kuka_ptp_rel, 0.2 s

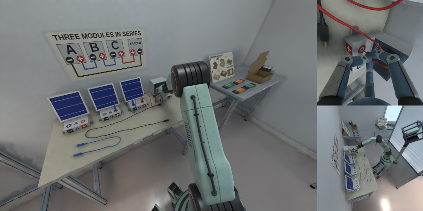R joints 38 30 90 83 14 -74, 579 -416 944, 68 -32 -66, 49 -46 74, 0, tips 0 -3 140, 11 0 144, -10 3 143. Torso joints 183. Base. Camera 38 149 1443, 54 -55 -63, -71 -70 0

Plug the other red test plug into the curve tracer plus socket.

PTP_REL {A1 0.10, A2 0.55, A3 0.17, A4 3.72, A5 0.34, A6 -3.02}
GRIP(23.9)
